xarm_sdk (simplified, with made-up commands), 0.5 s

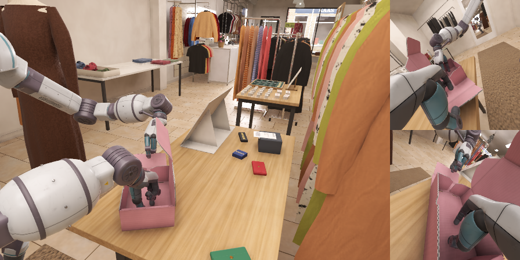R 739 -82 24, 9 -3 -100, 35 94 1, 19, tips 21 31 153, 22 86 155, 8 54 93. L 698 205 58, -4 -26 -97, -2 97 -26, 30, tips 21 -24 136, 24 -95 139, 8 -54 93. Base. Camera 885 -742 581, 0 92 -38, 100 1 4
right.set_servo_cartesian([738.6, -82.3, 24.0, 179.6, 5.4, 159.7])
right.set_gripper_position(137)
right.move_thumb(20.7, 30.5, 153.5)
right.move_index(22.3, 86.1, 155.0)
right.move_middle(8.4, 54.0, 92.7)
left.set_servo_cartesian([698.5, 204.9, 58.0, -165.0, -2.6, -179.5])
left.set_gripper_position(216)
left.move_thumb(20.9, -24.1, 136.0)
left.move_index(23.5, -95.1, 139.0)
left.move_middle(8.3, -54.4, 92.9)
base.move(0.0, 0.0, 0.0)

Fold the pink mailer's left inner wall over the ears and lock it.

right.set_servo_cartesian([736.9, -82.2, 10.6, 179.8, 4.9, 160.1])
right.set_gripper_position(33)
right.move_thumb(22.8, 34.0, 152.3)
right.move_index(22.1, 84.9, 154.8)
right.move_middle(8.4, 54.0, 92.8)
left.set_servo_cartesian([701.6, 152.5, 127.2, -159.7, -2.4, -178.8])
left.set_gripper_position(199)
left.move_thumb(21.7, -26.4, 136.9)
left.move_index(23.4, -95.1, 139.0)
left.move_middle(8.1, -53.9, 93.2)
base.move(0.1, 0.1, 0.0)
